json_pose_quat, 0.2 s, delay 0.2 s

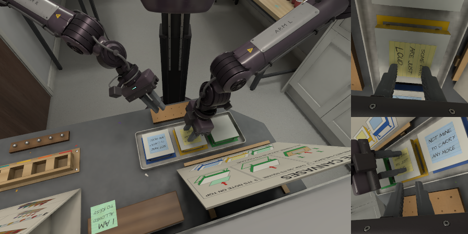R 418 -64 951, 26 58 -77, 0 -80 -60, 17. L 464 41 858, 6 -25 -97, 97 26 -1, 36. Base. Camera 772 -25 1415, -56 3 -83, 2 100 2
{"right": {"position": [0.418, -0.064, 0.951], "rotation": [0.315, -0.940, 0.043, -0.124], "gripper": 0.017}, "left": {"position": [0.464, 0.041, 0.858], "rotation": [0.102, 0.603, 0.787, -0.084], "gripper": 0.036}, "base": [0.000, 0.000, 0.000]}

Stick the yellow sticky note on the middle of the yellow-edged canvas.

{"right": {"position": [0.418, -0.065, 0.951], "rotation": [0.315, -0.940, 0.042, -0.124]}, "left": {"position": [0.469, 0.022, 0.855], "rotation": [0.102, 0.603, 0.786, -0.084]}}
